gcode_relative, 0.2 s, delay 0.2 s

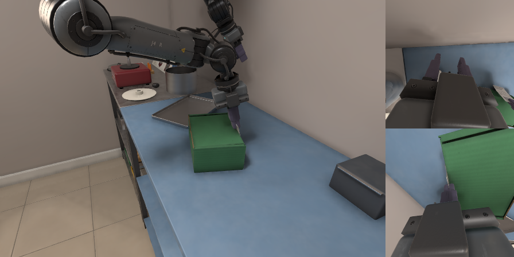R 289 -30 104, 24 2 -97, -96 -11 -25, 0. L 352 337 233, 50 16 -85, 24 -97 -4, 44. Base. Camera 182 -647 425, -4 88 -48, 100 3 -2

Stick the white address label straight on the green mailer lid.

T1 G91 G1 X-0.4 Y0.0 Z2.1 A0.2 B-0.3 C0.0 S0.0
T2 G91 G1 X-0.6 Y-2.4 Z0.0 A0.0 B0.0 C-0.8 S44.4
